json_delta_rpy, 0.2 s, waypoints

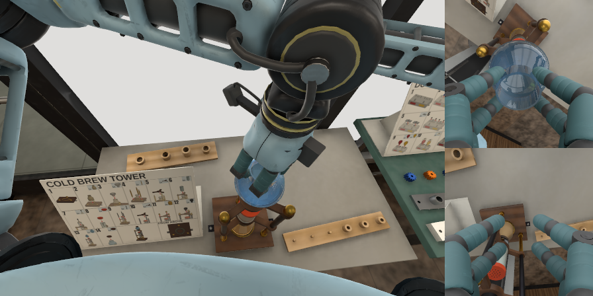R 459 -99 380, 0 0 -100, 8 -100 0, 30, tips 18 -23 131, 19 23 131, -19 23 131, -19 -23 131. L 268 -48 478, 0 0 -100, 77 -64 0, 28, tips 19 21 130, 19 -23 131, -19 -23 131, -19 23 131. Base. Camera 122 6 776, 52 6 -85, 11 -99 0

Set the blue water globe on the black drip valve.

{"right": {"position": {"x": 0.4, "y": 0.3, "z": -0.1}, "rotation": {"roll": -0.1, "pitch": 0.0, "yaw": 0.0}, "thumb": {"thumb_x": 0.0, "thumb_y": -0.6, "thumb_z": 0.1}, "index": {"index_x": 0.0, "index_y": -0.4, "index_z": 0.1}, "middle": {"middle_x": 0.0, "middle_y": -0.4, "middle_z": 0.0}, "ring": {"ring_x": 0.0, "ring_y": 0.7, "ring_z": 0.1}}, "left": {"position": {"x": 0.2, "y": 0.1, "z": -5.4}, "rotation": {"roll": -0.1, "pitch": 0.0, "yaw": 0.0}, "grip": 0.12, "thumb": {"thumb_x": -0.9, "thumb_y": -13.2, "thumb_z": -4.8}, "index": {"index_x": 0.0, "index_y": 24.0, "index_z": -9.4}, "middle": {"middle_x": 0.0, "middle_y": 23.2, "middle_z": -9.3}, "ring": {"ring_x": 0.0, "ring_y": -23.2, "ring_z": -9.2}}, "base": {"forward": 0.1, "left": 0.0, "turn_left": 0.0}}
